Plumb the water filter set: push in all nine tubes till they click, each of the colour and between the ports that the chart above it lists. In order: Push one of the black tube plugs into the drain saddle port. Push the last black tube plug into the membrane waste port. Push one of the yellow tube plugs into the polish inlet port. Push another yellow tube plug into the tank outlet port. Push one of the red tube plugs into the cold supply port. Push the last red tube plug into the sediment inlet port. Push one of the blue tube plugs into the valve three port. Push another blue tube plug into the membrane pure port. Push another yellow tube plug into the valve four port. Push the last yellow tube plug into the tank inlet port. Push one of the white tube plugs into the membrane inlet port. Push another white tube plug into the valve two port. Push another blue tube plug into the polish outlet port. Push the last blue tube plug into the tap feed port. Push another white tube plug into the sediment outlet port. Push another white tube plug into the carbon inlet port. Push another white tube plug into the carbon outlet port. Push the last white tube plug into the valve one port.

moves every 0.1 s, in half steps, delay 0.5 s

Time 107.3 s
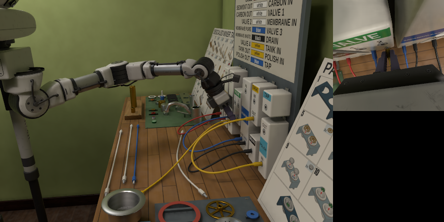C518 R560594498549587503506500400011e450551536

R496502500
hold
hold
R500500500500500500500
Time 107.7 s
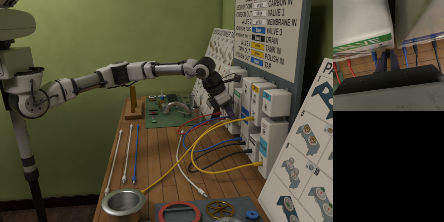C518 R561594498549587503506500400011e451551535

hold
hold
hold
R498500499500500500510
R498500499500500500509
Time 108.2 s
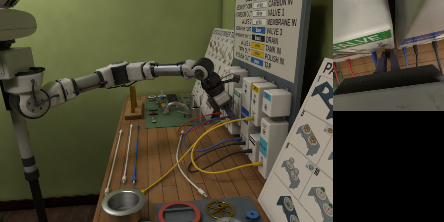C518 R561594498551586503506500400011e450551537

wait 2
R497498501
R486490498499500502500
R465478495
R437468479500510500500
R414464463500522500500e451478547
R403470448499538502500e448486548
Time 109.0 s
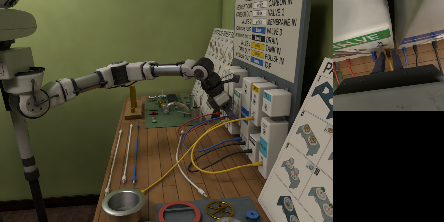C518 R560595497551586503506500400020e450551537

R400478438499552502500e449502546
R404490433499562502500e459516537
R411496432499564502500e469522528
R419500433499564502500e479524520
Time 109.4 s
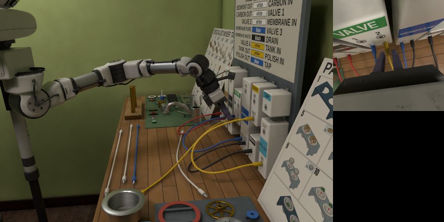C518 R554591496550586502504500400020e446550541

R423502434499564502500e485530516
R427504436499564502500e495530507
R428506434499564502500e501532503
R429508435499564502500e508530497
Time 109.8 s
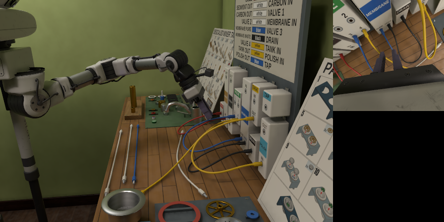C518 R534586484548586486471500404020e436549550

R431508435499564502500e514532493
R431510435499564502500
R431512435499564502500
R429516435499564502500e529522477
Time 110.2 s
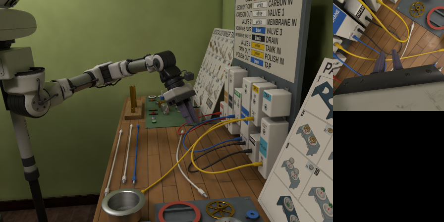C518 R517586471537587467433500426020e432554553

R432518434500562500500
R430526433500562500500
R430536433500562500500
R431554435499562502500e539536457
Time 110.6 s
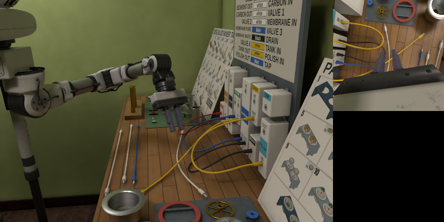C518 R503587458518587454407500463020e435560551

R436570440499560502500e538538453
R453578455500548500500e529540460
R472574473500534500500e515542474
R489552489500518500500e505530487
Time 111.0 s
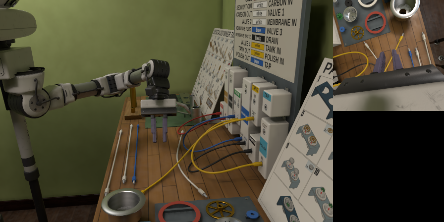C518 R489591445496587451400500507020e442565546

R495530496e500516496
R500512500
hold
hold
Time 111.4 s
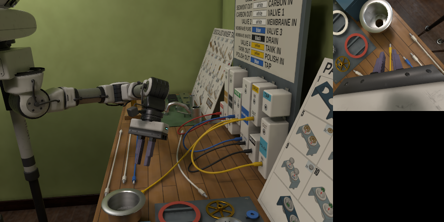C518 R476604433476587456412499547020e449573537

R500500500
hold
hold
R501516498500506500500
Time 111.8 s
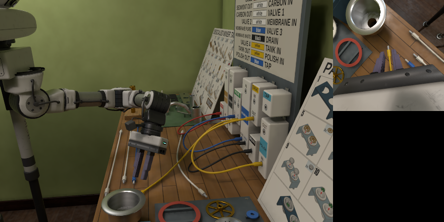C518 R474612431472587458416499554020e450578535

R500532494500512500500
R500550494500514500500
R500556496500512500500e502524490
R499548497e497522497
R499532497e496516500
R500516500e497506501
hold
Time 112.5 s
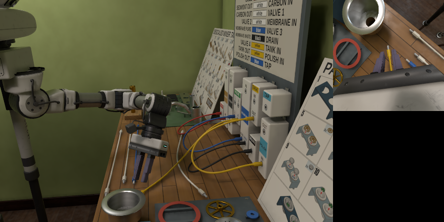C518 R474615431471587459418499557020e450579534

R500502500500500500500
R500502500500500500480
hold
hold
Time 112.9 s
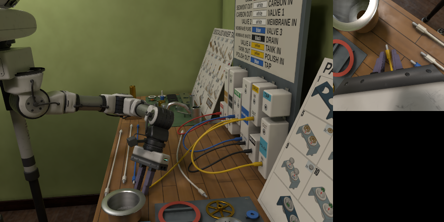C518 R474624430469586461421499561020e450584533

hold
hold
hold
hold
hold
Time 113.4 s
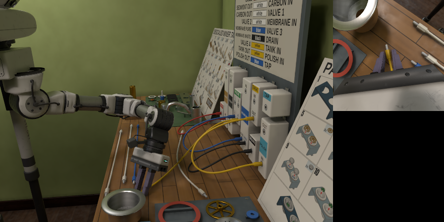C518 R474625430469586460421500561017e450584533

R505482504500498500500
R514458508500490500500
R533434515500470500500
R549422522500452500500e489454528
R558422528500442500500
R562428529500438500500
R562436529500438500500
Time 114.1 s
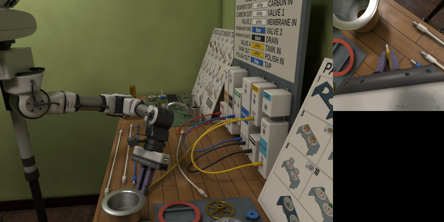C518 R475623430470586460420500560011e450584533

R562440527500438500500e483458526
R560444527500438500500e488450519
R560448527500436500500e490448513
R560450527500436500500e492452510
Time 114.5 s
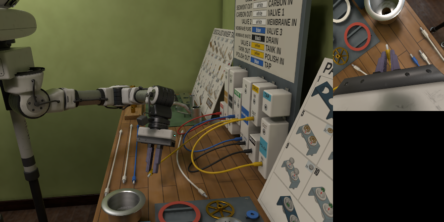C518 R485608435485587452405499530011e448576538

R560450527499438497500e493448506
R561456525501438498500e497450501
R563454526500438500500e504444491
R565454526500436500500e505440487
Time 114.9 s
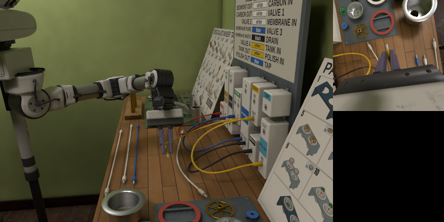C518 R498596441506587451401499486011e445567543

R565456526500436500500e511444479
R569458528501438498500e514442471
R571458527501438498500
R577458529501436498500
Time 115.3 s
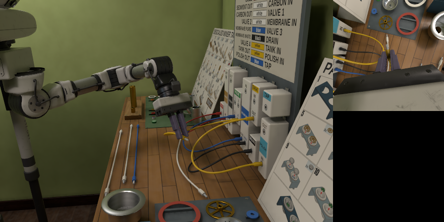C518 R510586446528587458417500444011e444557544

R580458526500436500500
R590462528500438500500e533456434
R595464528501442498500e537462424
R590474523501458498500e532480433
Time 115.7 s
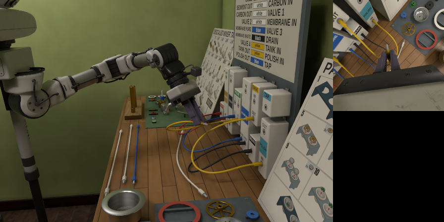C518 R524577452543587475449500414011e446545539

R577486518501478498500
R551496512
R526500504
R509502499
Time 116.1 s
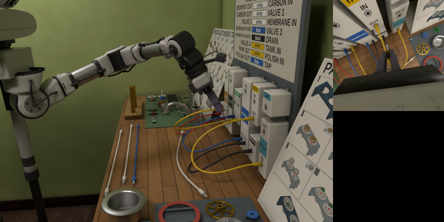C518 R542569457550587496492500400011e452536528

R503502499
hold
hold
hold
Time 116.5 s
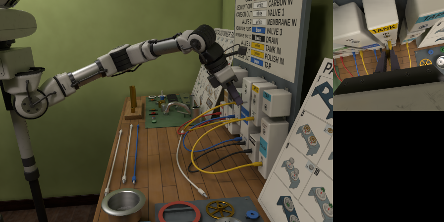C518 R555566460550586503507500400011e458533517

R506498496
R511496494
R516496493
R516498498
R519498501
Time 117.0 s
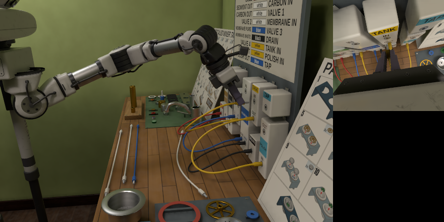C518 R556566460551586503506500400011e458534516

R521500502
R514500502
hold
hold
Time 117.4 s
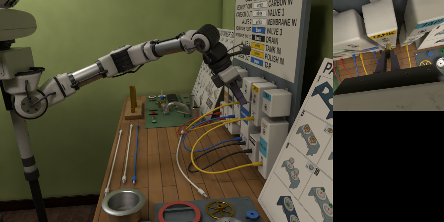C518 R558566459550586503506500400011e460534514

R510500502
R518500503
R523500503
R523502503
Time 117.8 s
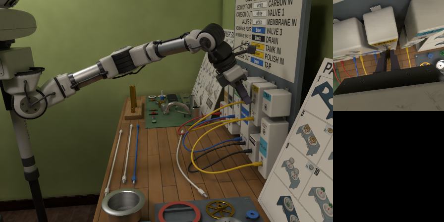C518 R561565459550586503506500400011e461535511

R523502503
hold
hold
R504502502
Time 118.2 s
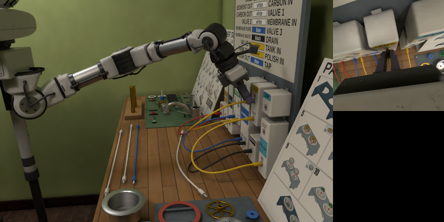C518 R562565459549587503506500400011e462535509

R497502501e491492516
R496502500
hold
hold
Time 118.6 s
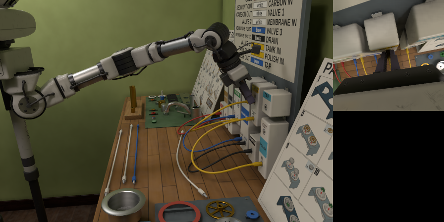C518 R564565459549587503506500400011e462536507

R500500500500500500500
hold
hold
hold
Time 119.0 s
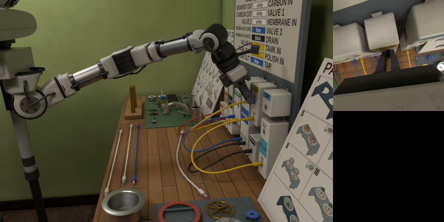C518 R564565459551586503506500400011e462535509

R498500499500500500510
R498500499500500500509
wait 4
R500498500
R486488498
R465476496499500502500
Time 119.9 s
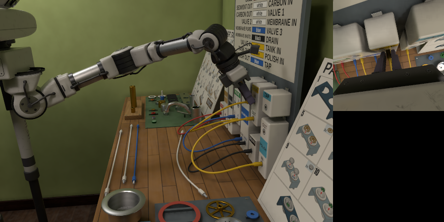C518 R564565459551586503506500400020e461535509

R437460485499506502500
R415454470499514502500
R404470450500526500500e481500542
R402498434501538503500
R409534426501548503500
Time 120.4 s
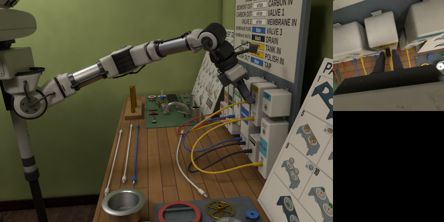C518 R562564459551586503506500400020e461534510

R417562423499554502500
R429588430499556502500e503562529
R440606439499558502500e505572526
R454618453499558502500e503580525
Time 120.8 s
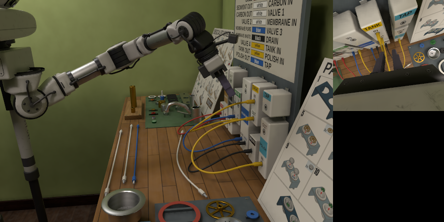C518 R544557452551586496493500400020e456531518

R465624464499556502500e503588519
R476628475499552502500e501590513
R482628480499548502500e499584508
R487612488500538500500e495570507
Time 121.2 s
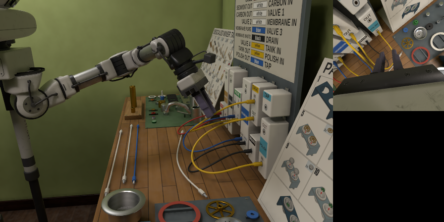C518 R528570437545587479457500410020e456540524

R493590495500524500500e493558506
R496554498500512500500e497530501
R497534501
hold
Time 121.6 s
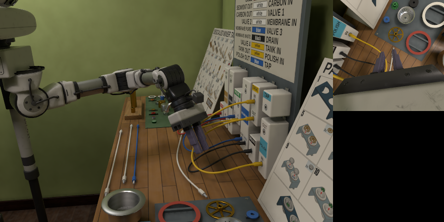C518 R521595430533587463426499432020e456557529

hold
R500500500
hold
hold
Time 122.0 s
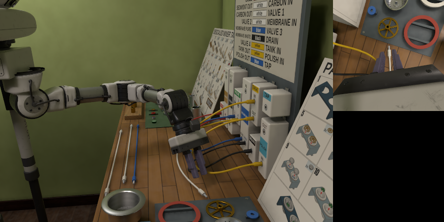C518 R520612429527587458416499445020e455569530

hold
R503514499500500500503
R503532499
R503550499
R503556499
R503548499
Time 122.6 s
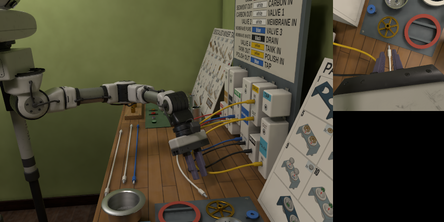C518 R520612429527587459417499445020e455570530

R500534500
R498516499
Re500494500
hold
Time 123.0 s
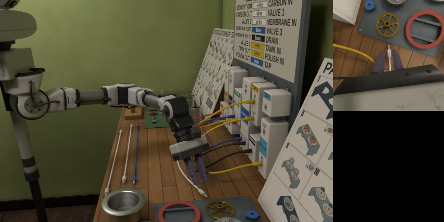C518 R520618429526587459417499445023e455573529

R498504499500500500476
hold
hold
hold
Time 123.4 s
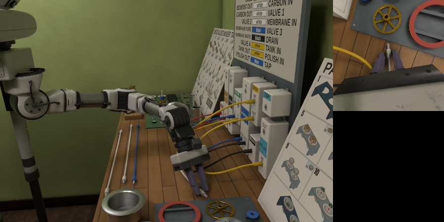C518 R521625429527587458417499445023e455577529

hold
hold
hold
hold
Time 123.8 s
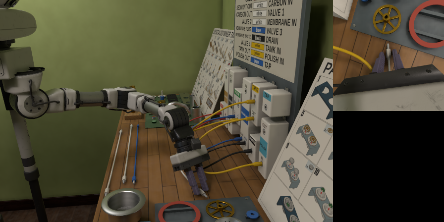C518 R521625429528587458417500445023e455576529

R497482501
R492456503499498502500
R480418507500492500500
R468396511500484500500e495438517
R457382515500480500500e490426524
R451380521499476502500
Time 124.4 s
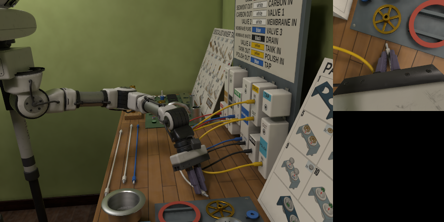C518 R521625429527587458417500445011e455576529

R445380523499476502500
R444380527500474500500e479426520
R442384531500472500500e475422518
R444384536500470500500e471422518
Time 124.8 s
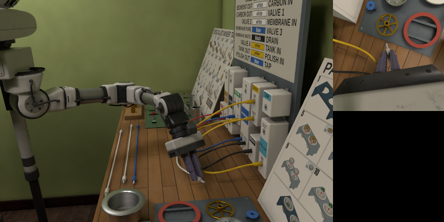C518 R517611430530587460420500440011e454569532

R446388543499470502500e464428520
R448388552501470503500e456426523
R457396569502470501500
R471408581500470500500
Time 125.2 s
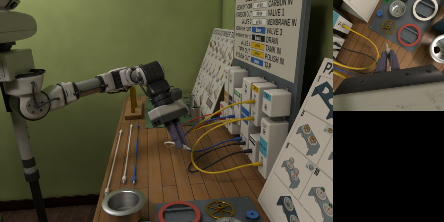C518 R506586435536587465432499427011e450555537

R499434592500470500500
R528460596499472502500e456486529
R565488591499472502500e473496519
R592510581500472500500e493504506
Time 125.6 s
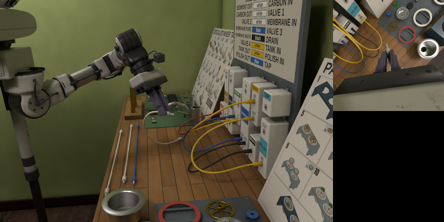C518 R495563444543587474449500414011e442539541

R613524563503470499500e520508489
R623532548503470499500e537504474
R626534534501472498500e547504463
R629536527501476498500e553506455
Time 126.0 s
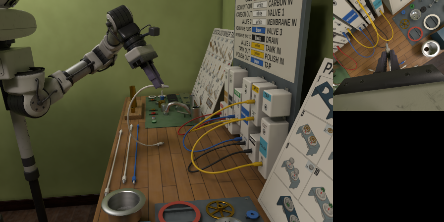C518 R494549462547587483467500405011e432533548

R631534518501478498500e559510444
R626534514501480498500e562510437
R610528510502486496500e554512442
R588522507e541512452
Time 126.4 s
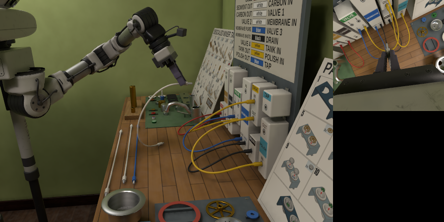C518 R515553475549587493487500401011e435534546

R555512503
R528508501
R512502498
hold
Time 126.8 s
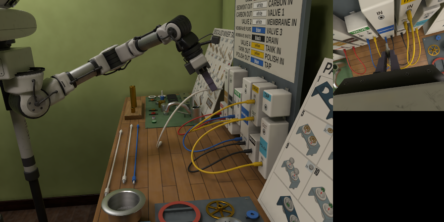C518 R541560480549587501503500400011e447535535

hold
hold
hold
hold
